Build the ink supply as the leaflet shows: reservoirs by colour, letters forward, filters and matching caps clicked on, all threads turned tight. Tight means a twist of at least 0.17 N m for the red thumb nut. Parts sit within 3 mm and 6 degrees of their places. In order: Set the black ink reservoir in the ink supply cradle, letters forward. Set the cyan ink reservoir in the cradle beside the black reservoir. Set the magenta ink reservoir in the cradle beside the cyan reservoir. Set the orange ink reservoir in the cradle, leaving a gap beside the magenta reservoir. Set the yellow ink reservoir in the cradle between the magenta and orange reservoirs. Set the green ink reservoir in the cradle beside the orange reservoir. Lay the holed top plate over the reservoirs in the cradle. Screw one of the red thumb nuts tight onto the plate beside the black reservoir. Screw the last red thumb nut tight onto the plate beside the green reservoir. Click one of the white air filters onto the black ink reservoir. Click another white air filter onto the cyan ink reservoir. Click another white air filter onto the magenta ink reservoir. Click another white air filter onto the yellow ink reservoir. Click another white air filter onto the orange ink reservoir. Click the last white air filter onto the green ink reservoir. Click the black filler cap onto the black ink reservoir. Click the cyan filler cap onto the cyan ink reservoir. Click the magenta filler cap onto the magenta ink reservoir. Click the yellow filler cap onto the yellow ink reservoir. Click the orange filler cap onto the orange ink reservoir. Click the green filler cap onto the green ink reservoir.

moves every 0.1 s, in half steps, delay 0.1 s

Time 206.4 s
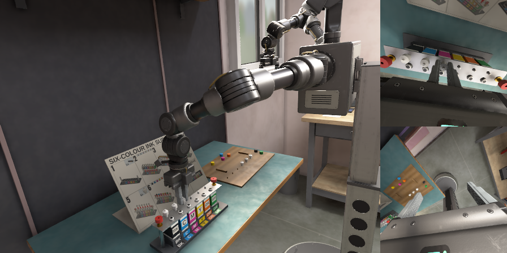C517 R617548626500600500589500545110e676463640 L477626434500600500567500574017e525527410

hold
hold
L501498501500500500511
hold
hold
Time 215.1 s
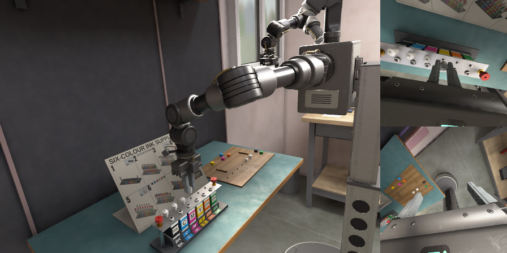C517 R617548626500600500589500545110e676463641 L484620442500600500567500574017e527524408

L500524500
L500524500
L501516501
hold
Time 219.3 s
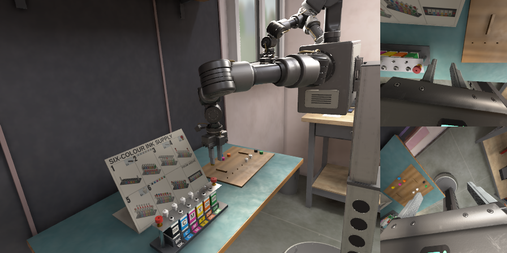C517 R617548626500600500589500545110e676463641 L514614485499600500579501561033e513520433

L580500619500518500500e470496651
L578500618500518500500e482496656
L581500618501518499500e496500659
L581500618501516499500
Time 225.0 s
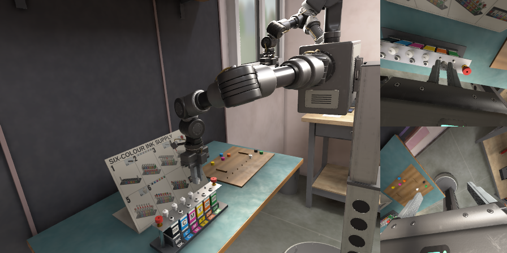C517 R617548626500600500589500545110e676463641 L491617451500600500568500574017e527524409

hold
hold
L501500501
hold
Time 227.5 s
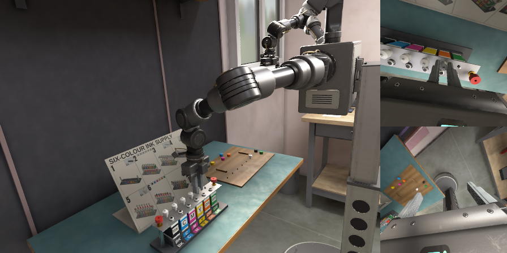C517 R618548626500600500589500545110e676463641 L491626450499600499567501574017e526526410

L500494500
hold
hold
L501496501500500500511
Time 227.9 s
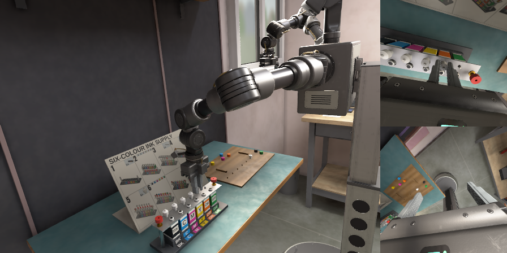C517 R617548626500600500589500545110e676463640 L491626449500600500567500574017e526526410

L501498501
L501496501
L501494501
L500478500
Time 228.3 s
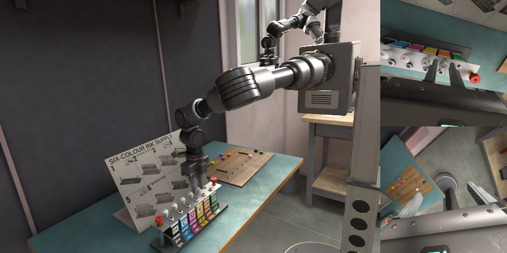C517 R617548626500600500589500545110e676463640 L491625450500600500567500574028e526526410

L501464501
L507458510500502500500
L519462523500504500500
L534468549500508500500
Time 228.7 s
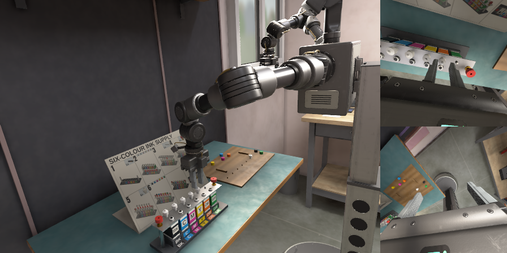C517 R617548626500600500589500545110e676463641 L492619451500600500567500574028e527524408

L547476569500510500503
L559484592500514500500e472484542
L570490607499516499505
L577494617499518499500
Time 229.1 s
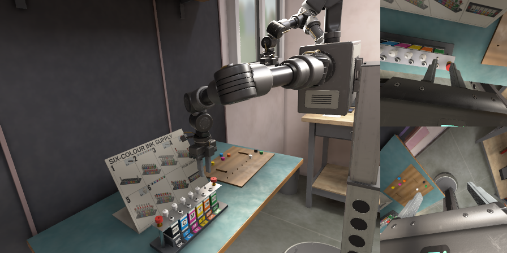C517 R617548626500600500589500545110e676463641 L502615464500600500573500569033e524523412

L581496621501520499500
L583498619501522499500e449488609
L583500619501524499500e451488627
L581500621500524500500e455490641
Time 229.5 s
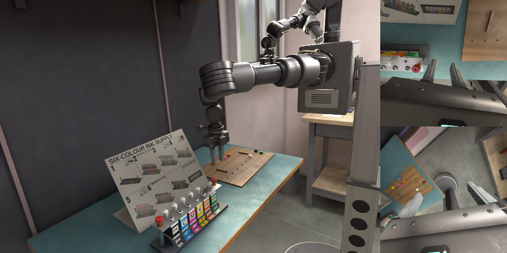C517 R617548626500600500589500545110e676463641 L517614487500600500581500558033e515521429

L581500621500526500500e465498651
L580498622501526499500e478496658
L583500622501526499500
L581500621501524499500
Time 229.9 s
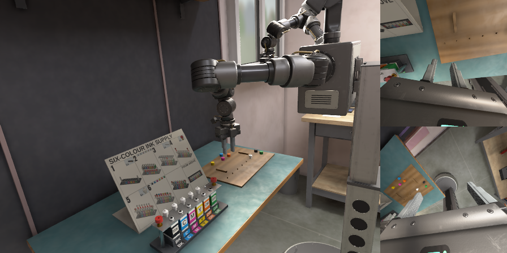C517 R617548626500600500589500545110e676463640 L533614510500600500590500543033e508519459

L584498621501526499500
L581500618500524500500
L583504619500524500500e541504654
L581516621500524500500e554512650
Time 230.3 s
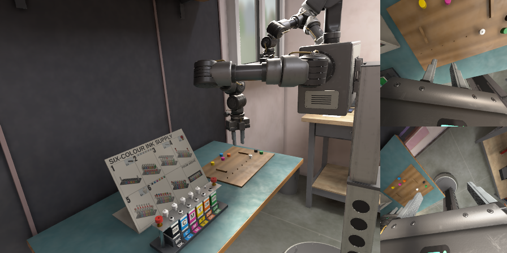C517 R617548626500600500589500545110e676463640 L547614530500600500595500530033e510520490

Re501500501 L577530617501522499500e559524633
L572554607501520499500
L561574590503518500500
L544590564501516501500
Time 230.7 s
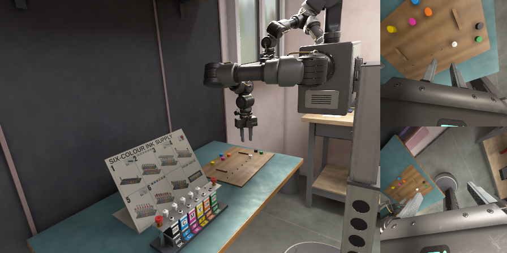C517 R617548627500600500589500545110e676463640 L564621555500600500599500514033e522524516

L524592539501512501500
L510578518500508500500
L503558506501506499500
L499530501
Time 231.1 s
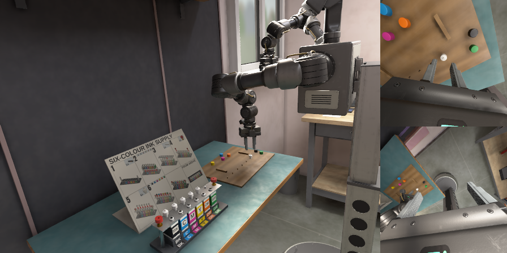C517 R617548626500600500589500545110e676463640 L569637563500600499600500506033e530538526

L499510499501502501500
L499500499
hold
hold
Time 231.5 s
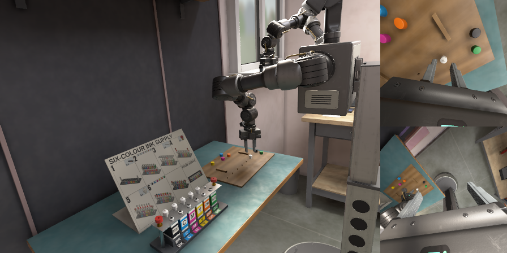C517 R617548626500600500589500545110e676463641 L569640563500600500600500505033e531541526

L500520500e504506504
L500538500
L501546499
L501536499500500500496
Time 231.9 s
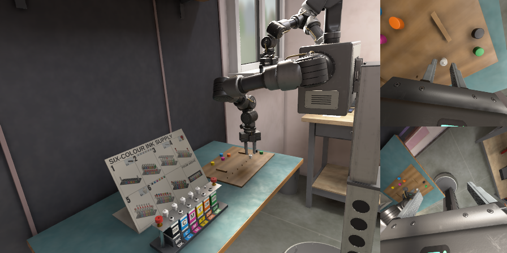C517 R617548626500600500589500545110e677463640 L569643563500600500600500505033e532542527

L500522500
L500510500
hold
L500500500500498500479
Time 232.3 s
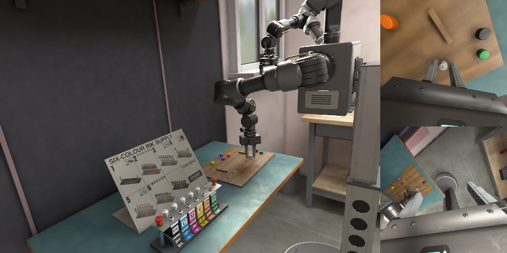C517 R617548626500600500589500545110e677463640 L569648563500600500600500505029e533546527

hold
L500500500
hold
L500496500
L499476499
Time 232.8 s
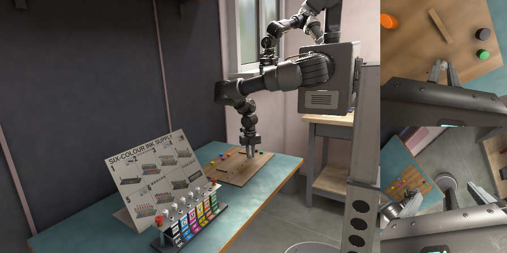C517 R617548626500600500589500545110e676463640 L569648563500600500600500505017e533547527

L499450499
L496414493500496500500
L490392482500490500500e471418484
L475382460500484500500
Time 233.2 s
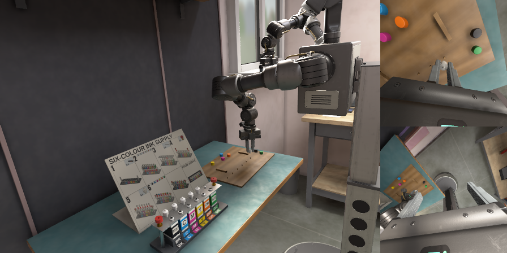C517 R617548626500600500589500545110e676463640 L569637562500600500600500507017e531541526

L460388437499482499500
L442410413499480499500
L432436397499478499500
L423462383500476500500e440460372
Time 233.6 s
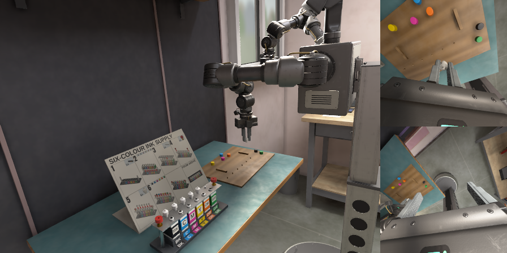C517 R617548627500600500589500545110e677463640 L562619552500600500599500517017e521525515

L420480381499474499500
L422492382499474499500
L423500381497474500500
L422500382499474501500
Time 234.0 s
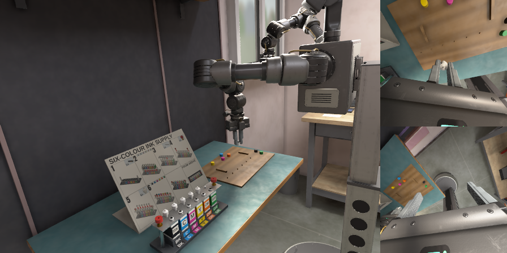C517 R617548626500600500589500545110e676462641 L545613527501600500593499536017e510519489

L420500381499474501500
L420500381500474500500
L422500379500474500500e519494340
L422500382500476500500
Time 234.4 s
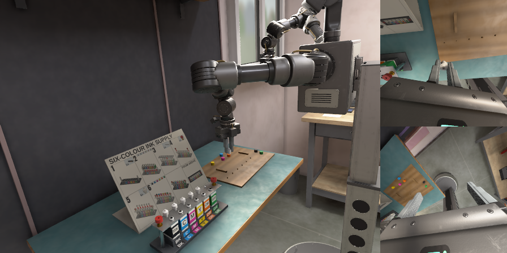C517 R617548626500600500589500545110e676462641 L529613505500600500586499551017e508520457

L422500382499476501500
L422498382499476501500
L423500383499478501500
L425500388500480500500
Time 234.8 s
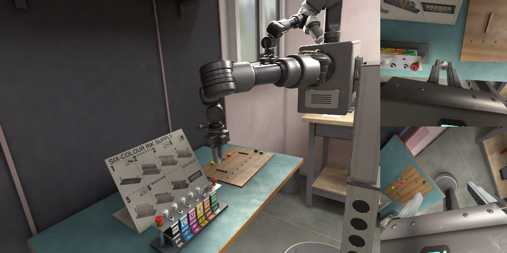C517 R617548626500600500589500545110e676463641 L516613485500600500578500563017e515520429

L429502395499482501500
L439508410499486501500
L451516429499490501500
L469526454
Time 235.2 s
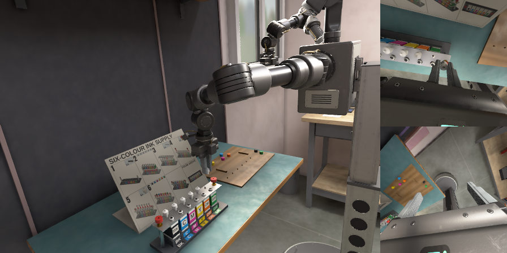C517 R617548626500600500589500545110e676463641 L501614462500600500569500572017e524523413

L484530476500496500500
L494522492
L499510499
hold
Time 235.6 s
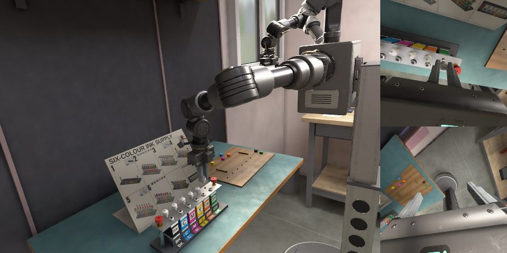C517 R617548626500600500589500545110e676463641 L498619458501600500567499574017e525524410

hold
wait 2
L504506498
L506512497
L507518496
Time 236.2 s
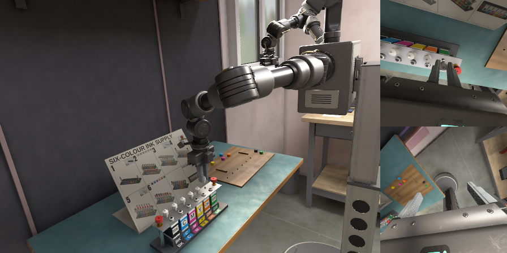C517 R617548626500600500589500545110e676463641 L498620458500600500567500574017e525525410

L503520497
L501524499
L500524500
L500516500
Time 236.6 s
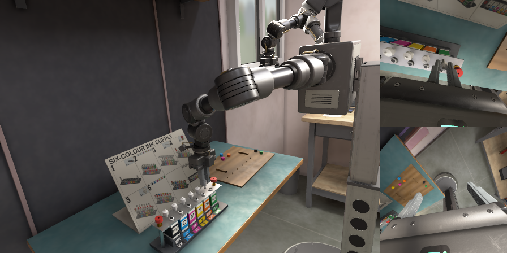C517 R617548626500600500589500545110e676463641 L499623457500600500567500574017e525526411

hold
hold
hold
L501508499e496496504
L500518500
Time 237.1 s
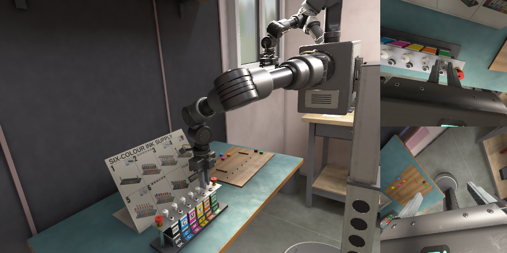C517 R617548626500600500589500545110e676463641 L499625457500600500567500574017e525526411

L500524500
L500528500500500500500
L501530499
L500526500
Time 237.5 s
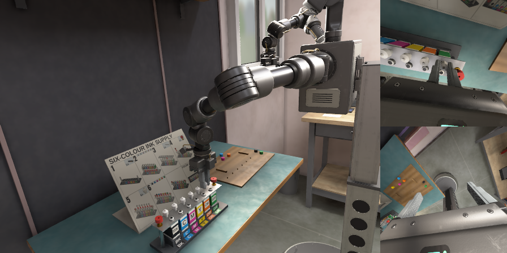C517 R618548626500600500589500545110e676462641 L499626457499600500567501574017e524526412

L501520499
L501510499
L501502499
L500496500
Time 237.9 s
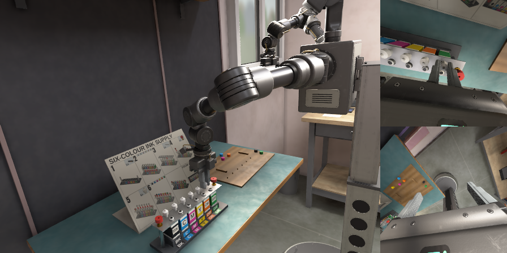C517 R618548626500600500589500545110e676463641 L499626457499600500567501574017e525526412

hold
L501494501
hold
hold
L501498501500500500511
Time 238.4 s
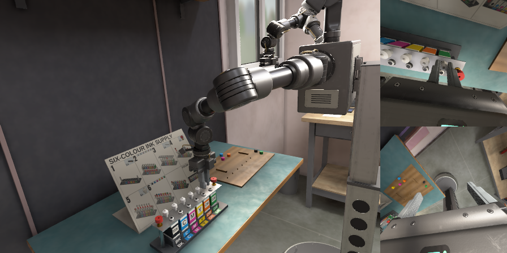C517 R617548626500600500589500545110e676463641 L498626457500600500567500574017e525526412

L501500501
L503498500
L501492499
L500478500
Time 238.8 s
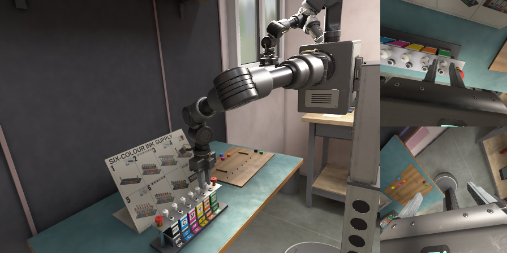C517 R617548626500600500589500545110e676462641 L499625457500600500567500574028e525526412

L500462503
L509458511
L518462525500502500500
L534470549500504500500
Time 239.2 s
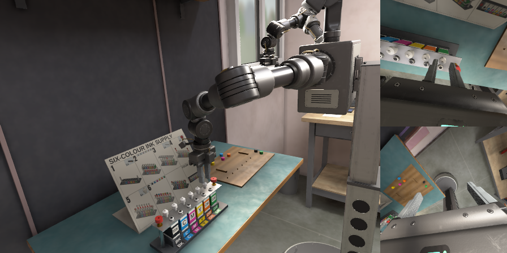C517 R617548626500600500589500545110e676463641 L500619458500600500567500574028e526524410

Re501500499 L546476574500506500504e473484540
L561482596500508500500
L570488610499510499507
L576494618499512499500
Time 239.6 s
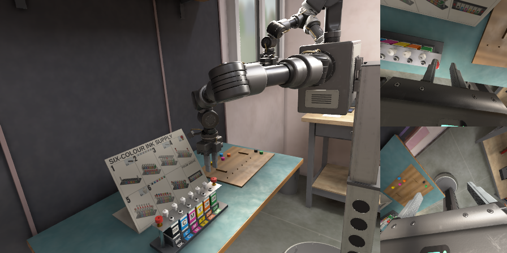C517 R617548626500600500589500545110e676463641 L509614473499600500570500571035e521522417

L580498622500512500500e446490625
L580500622501512499500e453490640
L581498624501514499500e461492653
L581498624501516499500e472498661
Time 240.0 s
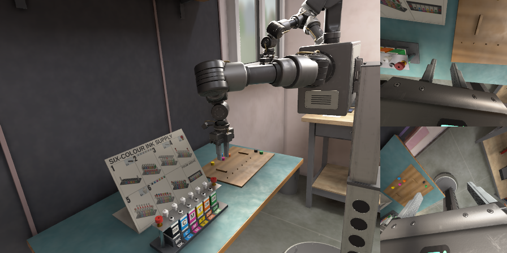C517 R617548626500600500589500545110e676463640 L524614496500600500576500565035e511520440

L580500622500516500500e484498666
L581502624500514500500
L579498624501514499500
L580500625501516499500
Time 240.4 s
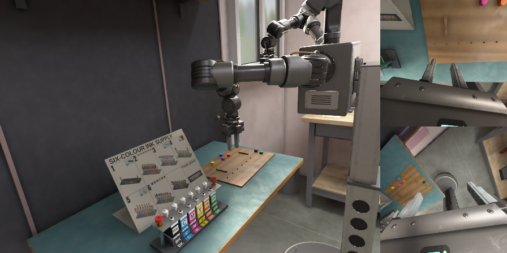C517 R617548626500600500589500545110e676463640 L540614520499600500582501557035e508519472

L580500622501516499500e540500656
L580500622500516500500
L580498622500516500500
L580504622500514500500
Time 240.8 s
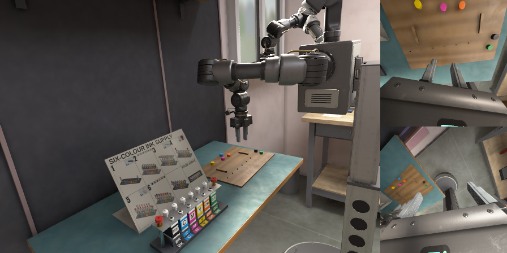C517 R617548626500600500589500545110e676462641 L556614544500600499588500548035e515519502

L579504624503514500500
L578518621503514500500e580518611
Re503506497 L577532617503514500500e588524605
L570560604500512500500e590544594
